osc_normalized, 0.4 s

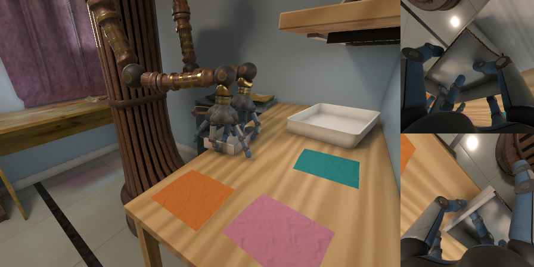R 608 -88 819, 2 -15 -99, -9 98 -15, 9, tips 0 -15 177, 126 0 172, 0 13 176, -127 0 172. L 593 73 826, 2 -29 -96, -9 95 -29, 31, tips 0 31 176, 80 -1 178, 0 -20 179, -81 -1 179. Base. Camera 1010 -642 1178, -62 68 -40, 75 66 -4

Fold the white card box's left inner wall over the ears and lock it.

[0.000, 0.000, 0.000, 0.000, 0.000, 0.000, 0.87, 0.000, -0.009, 0.004, 0.031, 0.000, -0.019, 0.000, 0.000, 0.000, -0.026, 0.000, -0.018, 0.000, 0.000, 0.000, 0.000, 0.000, 0.000, 0.67, 0.000, -0.035, -0.021, 0.087, -0.010, 0.002, 0.000, 0.000, 0.000, -0.104, -0.012, 0.002, 0.000, 0.000, 0.000]
